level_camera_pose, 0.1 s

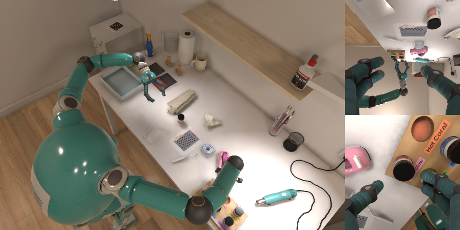R 256 1204 425, -14 99 2, -35 -3 -94, 59, tips 0 -39 145, 12 38 146, -12 38 147. L -55 1092 873, 47 57 -68, 83 -1 56, 57, tips 0 37 145, 12 -36 147, -12 -37 146. Base. Camera 1305, 2 82 57, 100 -3 0
R564801356486599502465497406059t500500500i500500500m500500500 L486773468547557432583499556057t500500500i500500500m500500500 B500500500

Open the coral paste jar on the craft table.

R560790361477596514461504408060i500501500 L493776467538572442592474528057i500499500m500499500
